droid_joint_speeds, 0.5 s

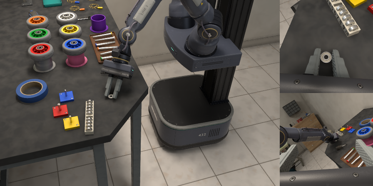R joints -14 -7 -6 118 77 52 97, 394 -41 301, 39 92 -7, 82 -38 -43, 110. L joints -20 42 -56 91 -35 17 -112, 570 490 17, 40 58 -70, 82 -57 0, 21. Torso joints 346. Camera 675 1348 772, -18 -73 -66, -97 24 1

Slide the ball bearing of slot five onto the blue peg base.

[0.00, 0.00, 0.00, 0.00, 0.00, 0.00, 0.00, 0.00, 0.10, -0.09, 0.29, -0.48, 0.09, 0.51, -0.24, 0.85, 0.000]
